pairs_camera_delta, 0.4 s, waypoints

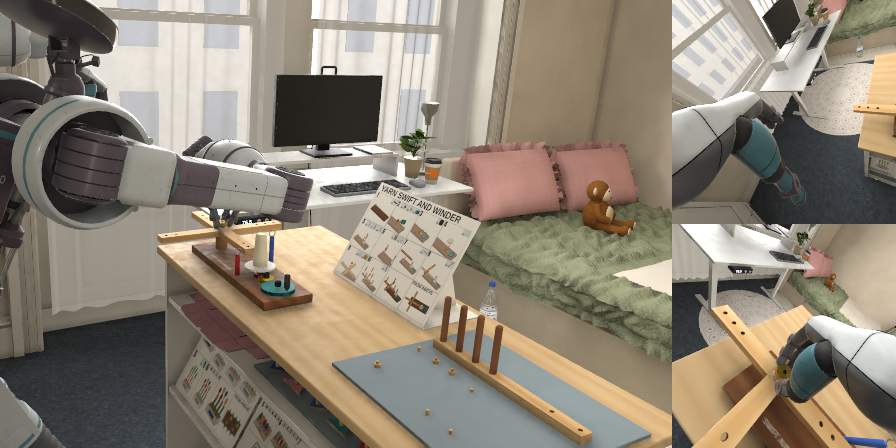R -342 -9 2151, -9 95 29, 56 -20 80, 23, tips 20 35 153, 33 79 154, 9 79 154. L -710 -302 2097, -7 95 29, -19 28 -94, 119, tips 21 14 152, 30 -130 154, 6 -130 154. Base. Camera 755, 7 -95 -29

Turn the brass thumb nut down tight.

R: position x=+0 y=-1 z=+1 rotation rx=-4.3 ry=+49.1 rz=+14.0 grip=-16 thumb thumb_x=+4 thumb_y=+13 thumb_z=-3 index index_x=+0 index_y=-4 index_z=-1 middle middle_x=+0 middle_y=-7 middle_z=-2 | L: position x=-1 y=+0 z=+1 rotation rx=-0.1 ry=-0.1 rz=+0.0 | base forward=+0 left=+0 turn_left=+0.0
